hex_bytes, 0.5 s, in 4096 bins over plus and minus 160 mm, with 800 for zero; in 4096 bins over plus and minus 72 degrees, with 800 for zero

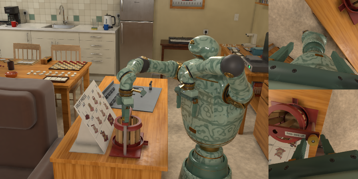R -33 611 1251, -2 100 0, 29 0 -96, 41. L 280 605 1340, 0 100 0, -50 0 86, 110. Base. Camera 832, 1 35 94, 100 -2 0

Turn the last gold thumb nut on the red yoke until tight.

8067FB804800807DA0FD4800800800800800800000800800800
